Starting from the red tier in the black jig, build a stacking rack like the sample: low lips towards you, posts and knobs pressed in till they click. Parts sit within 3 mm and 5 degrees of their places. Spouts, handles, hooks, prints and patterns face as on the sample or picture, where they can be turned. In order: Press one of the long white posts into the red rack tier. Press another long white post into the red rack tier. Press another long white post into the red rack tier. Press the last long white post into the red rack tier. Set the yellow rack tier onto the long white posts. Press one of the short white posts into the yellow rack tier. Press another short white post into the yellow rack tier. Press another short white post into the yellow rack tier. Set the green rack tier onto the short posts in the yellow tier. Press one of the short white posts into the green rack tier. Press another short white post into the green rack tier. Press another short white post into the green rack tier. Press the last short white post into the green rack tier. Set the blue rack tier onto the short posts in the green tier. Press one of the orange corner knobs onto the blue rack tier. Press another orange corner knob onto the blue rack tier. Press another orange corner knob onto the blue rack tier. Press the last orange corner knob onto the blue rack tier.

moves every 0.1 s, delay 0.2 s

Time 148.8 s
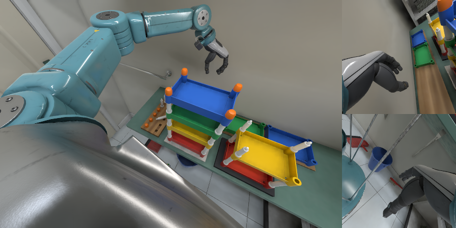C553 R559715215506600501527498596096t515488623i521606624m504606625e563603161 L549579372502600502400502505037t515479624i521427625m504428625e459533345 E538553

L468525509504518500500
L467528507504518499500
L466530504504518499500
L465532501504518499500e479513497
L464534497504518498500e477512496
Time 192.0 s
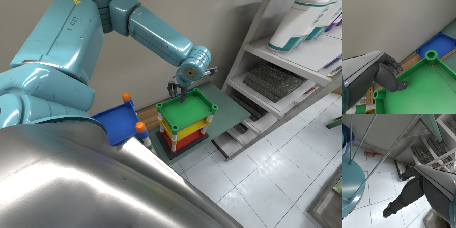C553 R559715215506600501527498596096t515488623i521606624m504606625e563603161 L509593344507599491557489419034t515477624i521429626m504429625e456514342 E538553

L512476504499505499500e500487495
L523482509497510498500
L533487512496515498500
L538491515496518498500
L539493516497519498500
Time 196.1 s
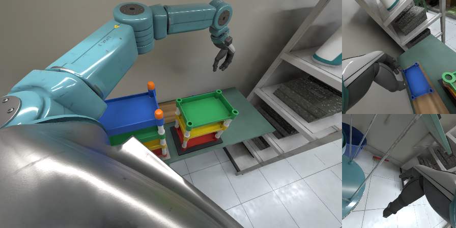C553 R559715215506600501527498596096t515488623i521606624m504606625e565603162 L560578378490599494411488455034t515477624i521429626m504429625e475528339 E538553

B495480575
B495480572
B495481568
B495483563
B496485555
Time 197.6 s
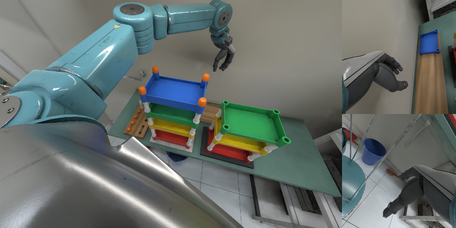C553 R559715215506600501527498596096t515488623i521606624m504606625e563603161 L560578378490599494411488455034t515477624i521429626m504429625e478528341 E538553

L481503510500508494500
L474511513500510492500
L465521516499512491500
L459526516499514490500
L456530515499514491500
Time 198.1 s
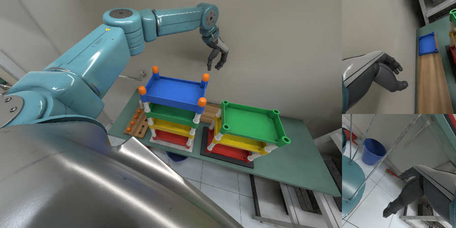C553 R559715215506600501527498596096t515488623i521606624m504606625e563603161 L553579382498600495406496465034t515477624i521429626m504429625e468531344 E538553

L456531513499512492500
L456532511498511494500e474521497
L455532509499510496500
L455531506499509497500
L454531504499508498500
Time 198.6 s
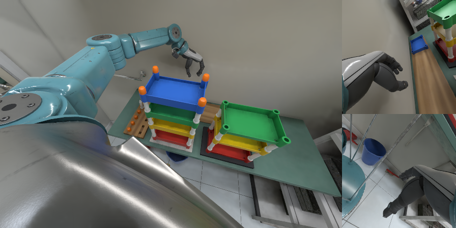C553 R559715215506600501527498596096t515488623i521606624m504606625e563603161 L531595389512599491401511487034t515477624i521429626m504429625e449545345 E538553

L454530503500507498500
L454529502501507499500
L453527500501507500500
L452526498501507501500
L452524495501507502500
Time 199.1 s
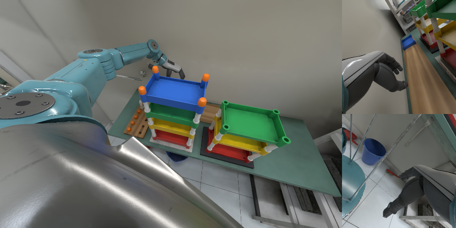C553 R559715215506600501527498596096t515488623i521606624m504606625e563603161 L506611391515598489401515501034t515477624i521429626m504429625e439554342 E538553

L451521493502508502500e482501494
L450517492503508503500
L449515490503507503500
L449513486503508504500
L450510485504508504500
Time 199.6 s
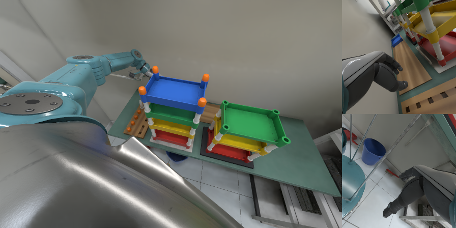C553 R559715215506600501527498596096t515488623i521606624m504606625e563604161 L480623389511599491402512515034t515477624i521429626m504429625e428557338 E538553

L455508485505507504500
L462508487504506504500
L472509490503505503500
L483509493502503502500
L492505497501502501500
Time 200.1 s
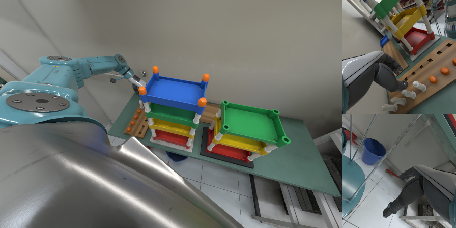C553 R559715215506600501527498596096t515488623i521606624m504606625e563604161 L455629382503600498404504529034t515477624i521429626m504429625e414554332 E538553

L498502499
hold
hold
L501515501t500498500i500504500m500503500
L501530501t500495500i500506500m500505500
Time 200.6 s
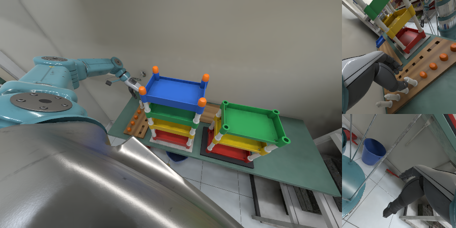C553 R559715215506600501527498596096t515488623i521606624m504606625e563604161 L450631380502600500405502532034t515477624i521429626m504429625e412554330 E538553

L501536501i500506500m500505500
L500534501i500506500m500505500
L500527500500500500500t500497501i500506500m500505500
L500519500t500497501i500507500m500505500
L500511500t500496500i500507500m500505500
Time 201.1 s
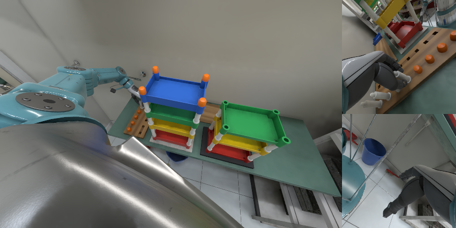C553 R559715215506600501527498596096t515488623i521606624m504606625e563604161 L451647380502600499405502532021t515472624i521437626m504436625e422565332 E538553

L500505500t500494500m500505500
Lt500498499i500502499m500501500
Lt501493498i499505498m500500499
Lt501489497i499508497m500501499
L500499500t502486496i499510496m500503498
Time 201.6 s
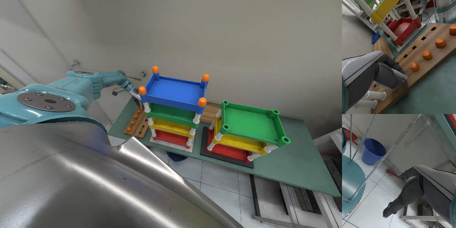C553 R559715215506600501527498596096t515488623i521606624m504606625e563604161 L450650381502600499405502532013t515469625i521442626m504441625e424567332 E538553

L500491500e492490501
L502483500t502487496i499511496m500503499e487484501
L510477502500499500500t502487496e487482501
L521474503
L533470505500498500500t502486496i499512496
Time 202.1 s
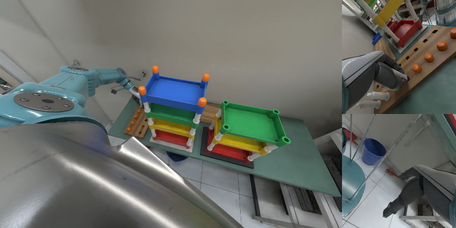C553 R559715215506600501527498596096t515488623i521606624m504606625e563603161 L452644381502600499405502531010t515467624i521442626m504442624e420561333 E538553

L541468505500498500500
L544468505500498500500m500503499
L546469504500497500500
L546469504500497500500
L546469503500497499500
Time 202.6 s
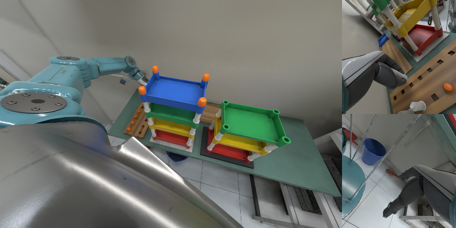C553 R559715215506600501527498596096t515488623i521606624m504606625e563603161 L471629383501600499404501528010t514467624i521442626m504442625e420555334 E538553

L546469501499497499500
L546469500500497500500e519489511
L546469499500497500500e520489510
L545469497500497500500
L545470495500497500500
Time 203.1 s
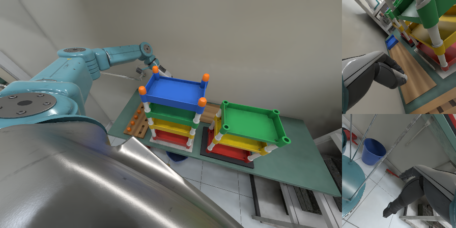C553 R559715215506600501527498596096t515488623i521606624m504606625e563603161 L498611384501600499403501522010t514467624i520443626m504442625e429550340 E538553

L545470493500497500500
L545470490500496500500
L544471488500496500500
L544472485500496500500e523486505
L543472481500496499500
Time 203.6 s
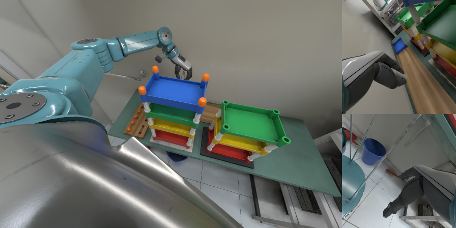C553 R559715215506600501527498596096t515488623i521606624m504606625e563603161 L519596380501600499401501517010t514467624i520443626m504442625e439546343 E538553

L543473478500496499500
L542476475500496500500
L542479473500495500500
L542481471500495499500e526486500
L542483469500495499500e529486499
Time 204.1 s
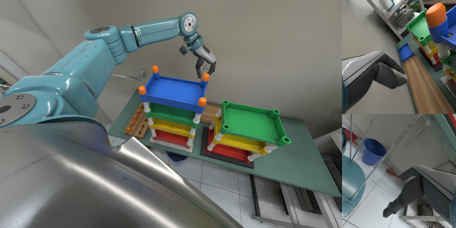C553 R559715215506600501527498596096t515488623i521606624m504606625e563603161 L545581367501600499400501508010t514467624i520443626m504442625e455539345 E538553

L542486468500496499500e531488497
L542490468500496499500e532489495
L543492467500496499500
L543495467500496499500
L544497468500496499500
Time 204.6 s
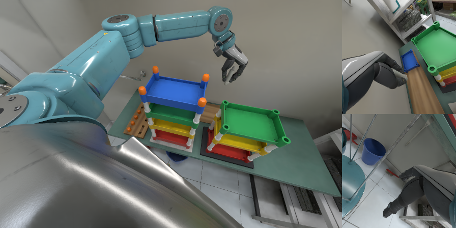C553 R559715215506600501527498596096t515488623i521606624m504606625e563603161 L565575352502600499400502501010t514467624i520443626m504442625e468533344 E538553

L544499468500496499500
L544501468500496499500
L545504468500496499500e543496477
L544506469500496499500
L540507472500497499500
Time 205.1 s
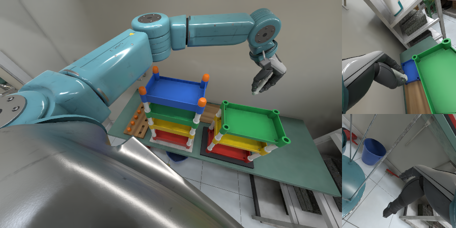C553 R559715215506600501527498596096t515488623i521606624m504606625e563603161 L591575333503600499400503493010t514467624i520443626m504442625e494531334 E538553

L534509476500498499500
L524509484501498499500
L515509490
L507506495500499499500
hold
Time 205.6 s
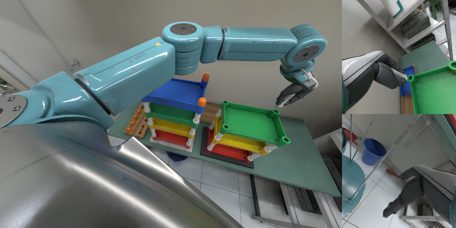C553 R559715215506600501527498596096t515488623i521606624m504606625e562603161 L606579322503600499401503489010t514467624i520443626m504442625e508532323 E538553

hold
hold
hold
L500501500t501487496m501504498
L499504498501500500500
L499507497
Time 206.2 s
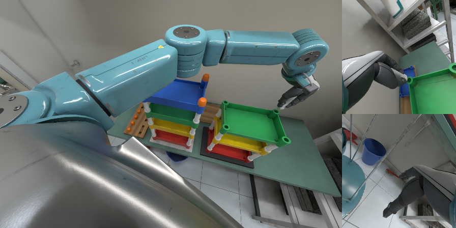C553 R559715215506600501527498596096t515488623i521606624m504606625e563603161 L608580321504600499401504488010t514467624i520443626m504442625e509533322 E538553

L499507498
L500507499
L500507500
L500508500
L500510500
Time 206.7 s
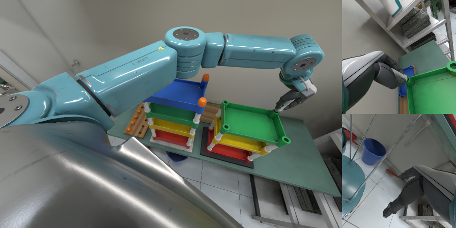C553 R559715215506600501527498596096t515488623i521606624m504606625e563603161 L607583320504600500401504488010t514468624i520443626m504442624e509535322 E538553

L500511500
L499512500
L498515500500500501500
L498518500
L497520500t503486496i500510496m500502500
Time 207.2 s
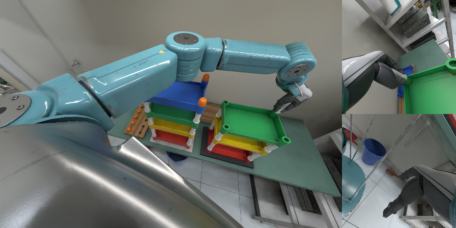C553 R559715215506600501527498596096t515488623i521606624m504606625e563604161 L608586321505600500401505488010t514467624i520443626m504442624e509537322 E538553

L496520500
hold
hold
L499511500t502490497i499507497
L501504501t501496499i500502499m500501500
